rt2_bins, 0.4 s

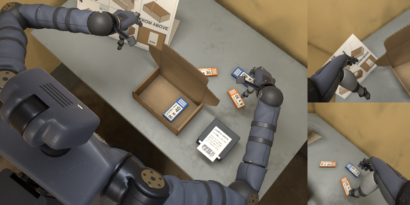R 626 -290 160, -3 22 -97, 98 18 1, 78, tips 15 0 125, 21 93 125, 4 93 126, -12 94 122, -28 94 107. L 499 152 254, 0 0 -100, -100 0 0, 96, tips 15 12 123, 21 -106 124, 4 -106 125, -13 -107 122, -28 -104 102. Base. Camera 32 -281 1332, 27 19 -94, 58 -82 0

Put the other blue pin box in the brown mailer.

0 180 142 79 111 127 83 48 128 128 128 128 128 128 128 128 128 128 128 128 128 128 128 128 128 128 128 128 128 0 128 128 128 128 128 128 128 128 128 128 128 128 128 128 128 128 128 128
